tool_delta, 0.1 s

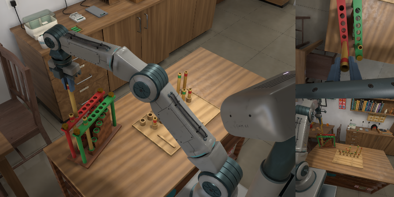R -304 726 823, -1 100 2, 88 2 -47, 16. Base. Camera 1119, 0 69 72, 100 0 0

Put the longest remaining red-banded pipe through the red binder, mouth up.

R500500514500500500494 B500500500
